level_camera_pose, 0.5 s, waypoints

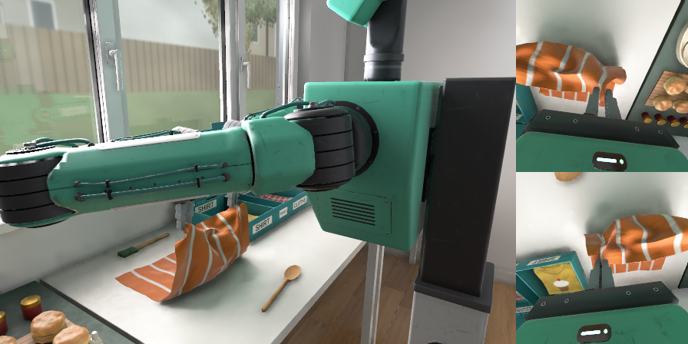R -77 337 987, -10 99 7, -57 0 -82, 2. L -187 337 823, -10 99 8, -58 0 -81, 12. Base. Camera 543, 0 24 97, 100 0 0
R481584497490599507443500418002 L453584456490599508442500419012 B500500500

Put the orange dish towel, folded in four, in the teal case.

R482588496492599506443500418000 L455588455492599506442500419007
